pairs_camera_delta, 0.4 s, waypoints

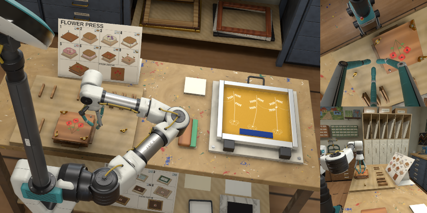R -290 80 1947, -6 62 78, -47 -71 52, 20, tips 0 -17 199, 14 8 200, -14 8 199. Base. Camera 1695, 6 -62 -78

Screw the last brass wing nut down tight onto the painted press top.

position x=+99 y=+1 z=+35 rotation rx=+2.7 ry=-29.5 rz=-38.1 grip=+13 thumb thumb_x=+0 thumb_y=-6 thumb_z=+0 index index_x=+6 index_y=+4 index_z=+0 middle middle_x=-6 middle_y=+3 middle_z=+0 | base forward=+0 left=+0 turn_left=+0.0
